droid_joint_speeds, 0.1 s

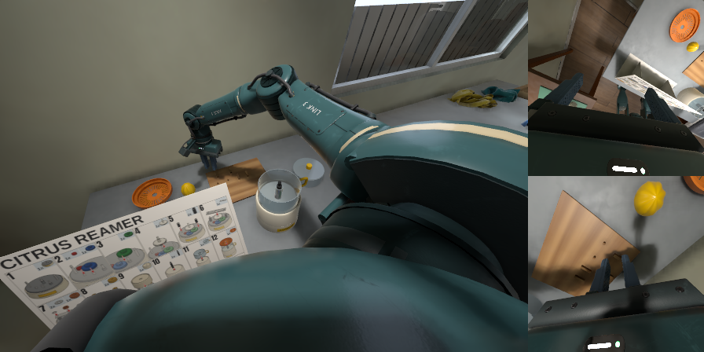R joints 90 22 -124 53 -66 64 -99, 598 -229 891, 0 2 -100, 83 55 1, 22. L joints 114 45 -86 72 -79 115 -149, 505 313 1252, 0 0 -100, 0 -100 0, 110. Torso joints 457. Base. Head -42 48. Camera 88 -53 1384, 50 -45 -74, -67 -74 0

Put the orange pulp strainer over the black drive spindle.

[0.00, -0.01, 0.00, 0.00, -0.01, 0.00, 0.01, 0.80, 0.00, 0.01, 0.00, 0.00, 0.00, 0.00, -0.02, 0.00, 0.000, 0.021, 0.072, 0.11, 0.00, 0.00]
